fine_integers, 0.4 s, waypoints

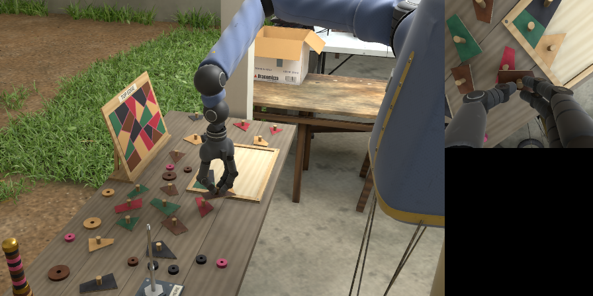R 600 -207 85, -1 -1 -100, -79 -62 1, 7, tips 0 -16 176, 15 15 178, -15 13 177. Base. Camera 357 1131 966, 15 -87 -48, -99 -17 0
59981,-20673,8509,28156,-13689,-7,697,0,-1567,17625,1517,1502,17810,-1517,1259,17747,0,0,0

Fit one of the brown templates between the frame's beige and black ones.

61088,-28636,8472,20308,-23852,-30,496,0,-1556,17571,1517,1332,17762,-1517,1264,17745,-6,-13,-10
